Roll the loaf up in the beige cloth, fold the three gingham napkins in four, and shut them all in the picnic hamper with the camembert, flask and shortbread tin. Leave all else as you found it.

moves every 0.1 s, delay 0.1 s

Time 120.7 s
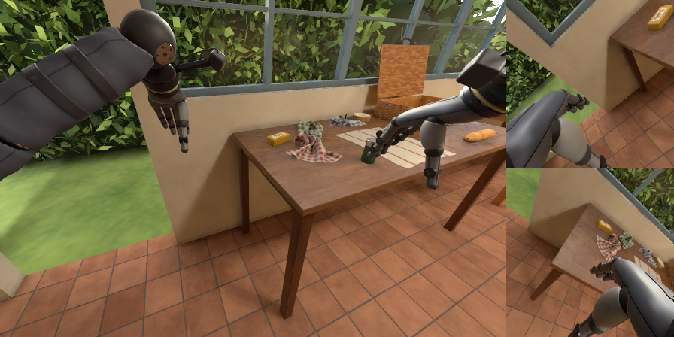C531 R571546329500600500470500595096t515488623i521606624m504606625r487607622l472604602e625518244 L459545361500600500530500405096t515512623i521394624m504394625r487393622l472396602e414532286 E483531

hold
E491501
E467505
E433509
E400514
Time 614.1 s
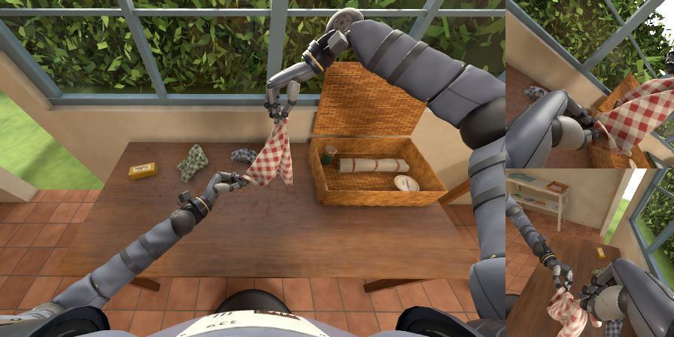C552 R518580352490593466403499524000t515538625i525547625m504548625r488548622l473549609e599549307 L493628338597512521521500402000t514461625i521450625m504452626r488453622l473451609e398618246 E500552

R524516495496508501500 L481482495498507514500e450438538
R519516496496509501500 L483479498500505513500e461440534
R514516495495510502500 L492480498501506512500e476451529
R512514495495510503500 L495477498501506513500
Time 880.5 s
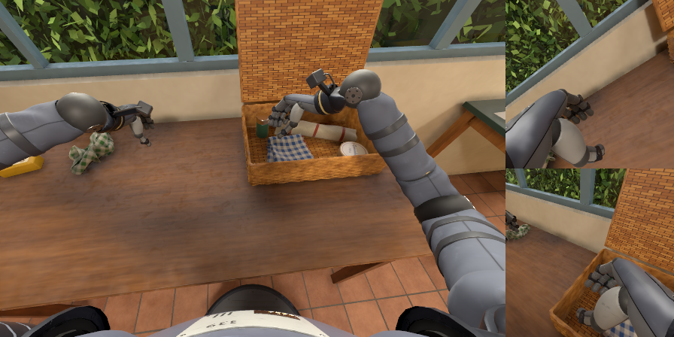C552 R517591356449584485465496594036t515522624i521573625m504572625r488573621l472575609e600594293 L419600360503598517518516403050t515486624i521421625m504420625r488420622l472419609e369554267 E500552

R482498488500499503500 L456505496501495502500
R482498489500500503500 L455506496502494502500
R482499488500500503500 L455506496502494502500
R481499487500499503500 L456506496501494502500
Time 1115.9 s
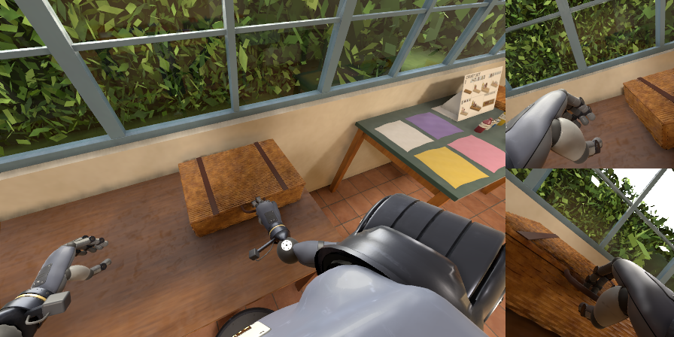C548 R505668346476577559471436571018t515530624i524564625m505562624r490541559l479540553e597616281 L406628291521585548547534419030t515476624i521430626m504431625r487430622l473428609e377574177 E465548

Rm500501500l500500502
Rr500501503
R500499500r500500502l501500502
Ri500500501
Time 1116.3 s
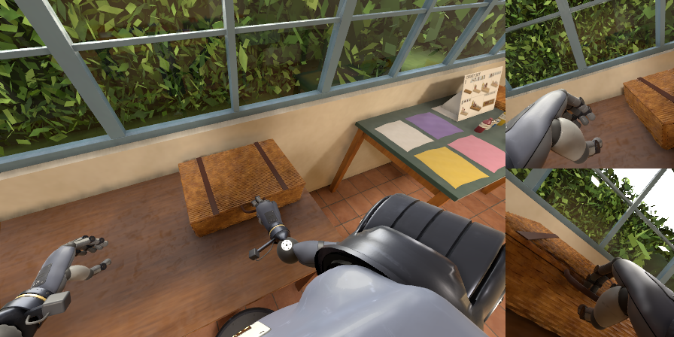C548 R505668346476577559471436571024t515527624i523567625m506566625r490541563l478539557e597616281 L406628291521585548547534419030t515476624i521430626m504431625r487430622l473428609e377574177 E465548

Rr500499501l500500502
Rr500499501l500500502
hold
hold
Rr500500501
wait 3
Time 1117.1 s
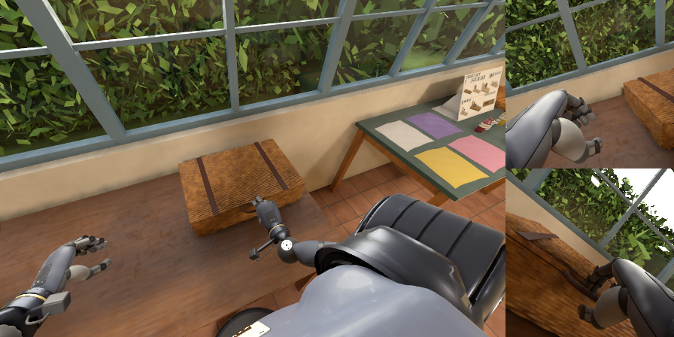C548 R505667346476577559471436571025t515527624i523567626m506566625r490540566l479539560e597616281 L406628291521585548547534419030t515476624i521430626m504431625r487430622l473428609e377574177 E465548

hold
R500501501
hold
hold
R500500500
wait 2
R501498498
R501495496
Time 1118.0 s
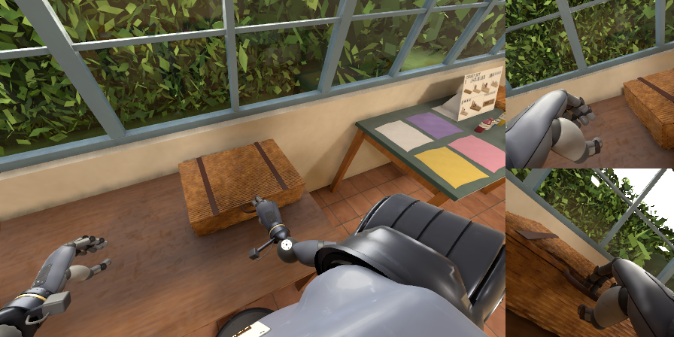C548 R505668347476577559471436571025t515527624i523567626m506566625r490540566l479539560e597616281 L406628291521585548547534419030t515476624i521430626m504431625r487430622l473428609e377574177 E465548

R502493495
R503491494
R504490492
R504488491
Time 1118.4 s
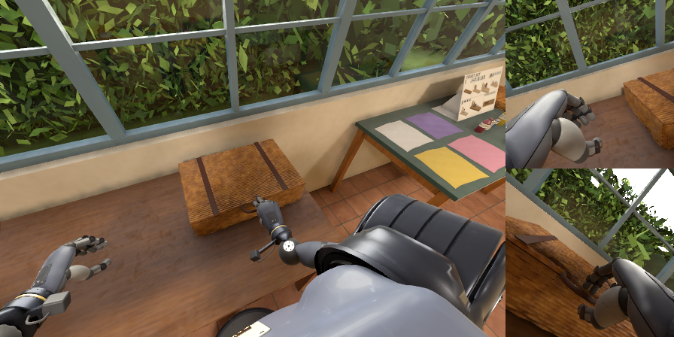C548 R506665345476577559471436571025t515527624i523567626m506566625r490540566l479539560e598614280 L406628291521585548547534419030t515476624i521430626m504431625r487430622l473428609e377574177 E465548

R504487490
R504488490
R503493494
hold
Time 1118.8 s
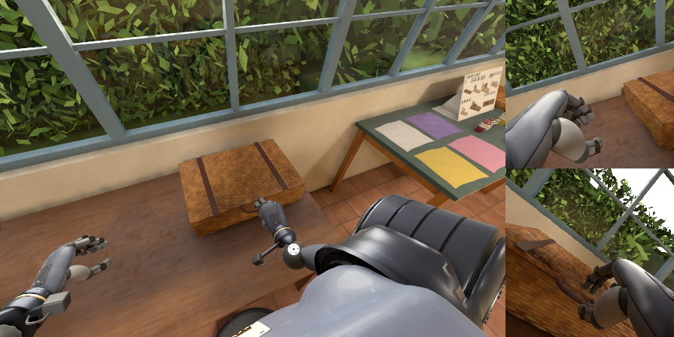C548 R508659340476577559471436571025t515527624i523567626m506566625r490540566l479539560e602612278 L406628291521585548547534419030t515476624i521430626m504431625r487430622l473428609e377574177 E465548

R500500501
hold
hold
hold
R500499499t500491500i500508500m500509501 Lt500509500i500491500m500491500r500491500l500491500
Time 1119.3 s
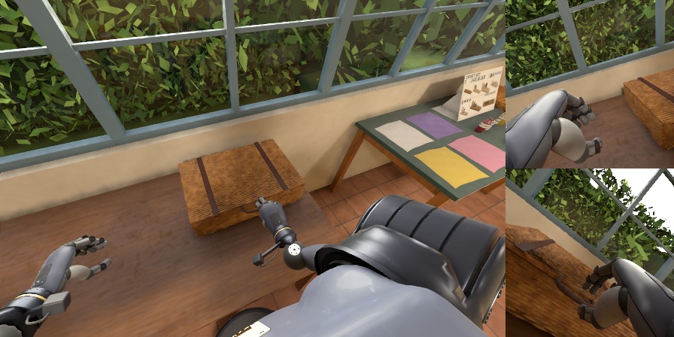C548 R508659340476577559471436571025t515527624i523567626m506566625r490540566l479539560e602611278 L406628291521585548547534419030t515476624i521430626m504431625r487430622l473428609e377574177 E465548

R501498497t500483500i500516500m500517501 Lt500517501i500483500m500483501r501487500l500483500
R504496494499500500500t500476500i500523500m500523500 Lt500524501i500477500m500481501r501479500l500478497
R507494491t500474500i500525500m500525500 Lt500524500i500479500m500474500r500480500l500480494
R509493489498500499500t500477499i500520499m500524500 Lt500521498i500481498m500478499r500480500l500485493
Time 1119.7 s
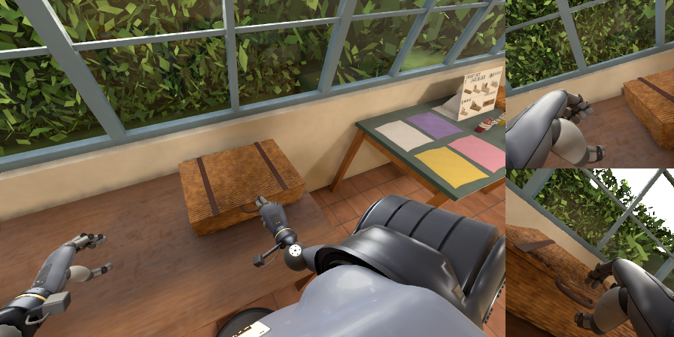C548 R509658339476577559471436571057t515511625i523583626m506583626r490540566l479539560e603610278 L406628291521585548547534419062t515492625i521414626m504415626r488416622l472410609e377574177 E465548

R510492488498500499500t500485498 Lt500512498l500492496
R510492488498500499500i500506498m500507499e511487502 Lr500491499l499495497
R509492488498500499500
R509492489498500499500 Ll500499499
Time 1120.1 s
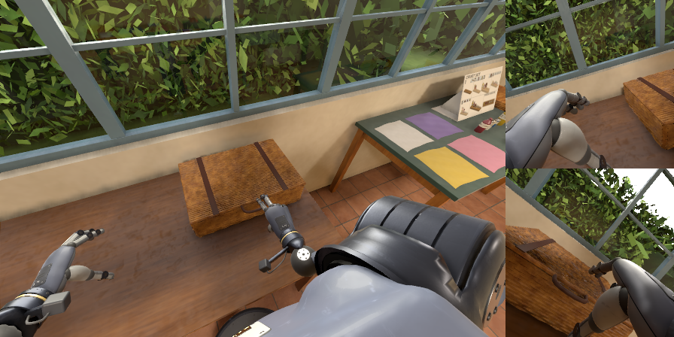C548 R513655334477579557470439573096t515488623i523604625m506606626r490540566l479539560e608606277 L406628291521585548547535419096t515512623i521395624m504394625r488396622l472397603e377574177 E465548

R509493488497500499500
R510492488
R509492488498500499500
R508492489498500499500
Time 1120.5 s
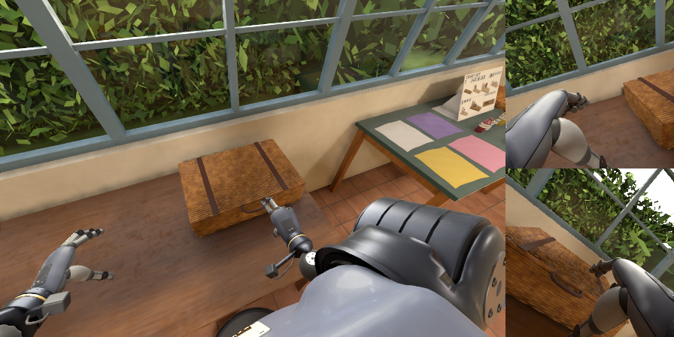C548 R517652328478581554469442575096t515487623i523606624m506606625r490540566l479539560e612600277 L406628291521585548547534419096t515512623i521395624m504394625r488393621l473399604e377574177 E465548

R508494490498500499500
R506496493
hold
R501499499
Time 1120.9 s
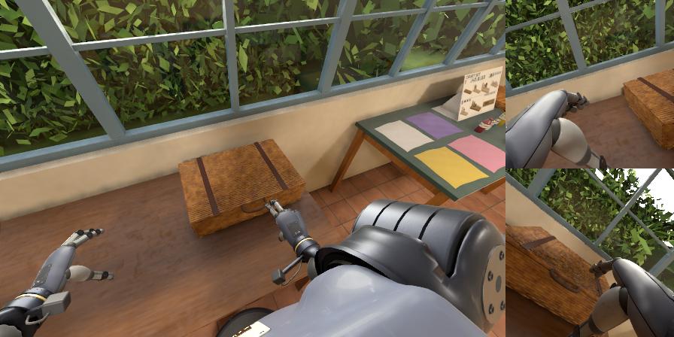C548 R520649324479583552468444576096t515487623i523606624m506606625r490540566l479539560e615595277 L406628291521585548547534419096t515512623i521395624m504394625r488393621l473399604e377574177 E465548

hold
hold
hold
hold
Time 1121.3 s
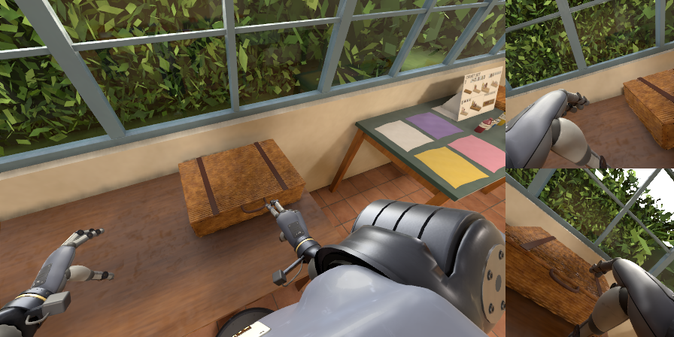C548 R521649324479583552468444576096t515487623i523606624m506606625r490540566l479539560e615595277 L406628291521585548547534419096t515512623i521395624m504394625r488393621l473399604e377574177 E465548

hold
hold
hold
hold
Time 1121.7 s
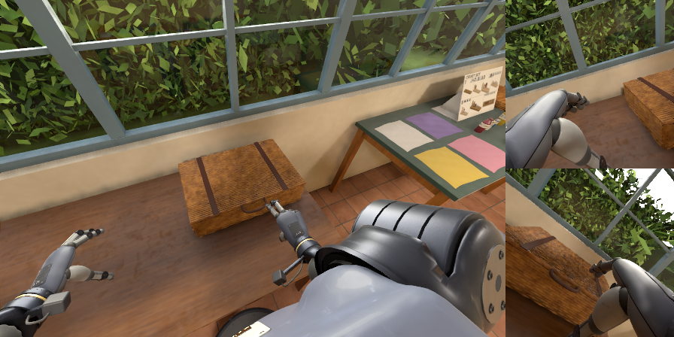C548 R521649324479583552468444576096t515487623i523606624m506606625r490540566l479539560e615595277 L406628291521585548547534419096t515512623i521395624m504394625r488393621l473399604e377574177 E465548

done
